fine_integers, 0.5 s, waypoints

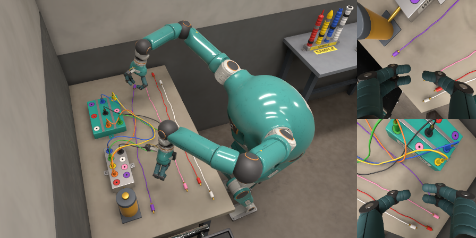R 550 -360 138, 27 -2 -96, 58 -79 18, 21, tips 0 -19 129, 12 18 131, -12 18 131. L 561 156 123, 14 12 -98, -65 -74 -18, 20, tips 0 19 129, 12 -18 131, -12 -17 130. Base. Camera 708 741 1162, -22 -61 -76, -94 33 0
55016,-36049,13803,28466,9692,3789,2068,0,-1946,12932,1151,1823,13050,-1151,1841,13072,56088,15583,12312,-27805,10551,-1348,1954,0,1887,12919,1151,-1826,13070,-1152,-1727,12996,0,0,0

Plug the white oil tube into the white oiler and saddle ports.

43834,-44145,9274,23711,12692,-2207,2118,0,-1937,12934,1152,1886,13081,-1151,1873,13105,44226,22528,8510,-22932,12982,3792,1979,0,1878,12922,1151,-1863,13058,-1151,-1754,13010,-2,-4,1
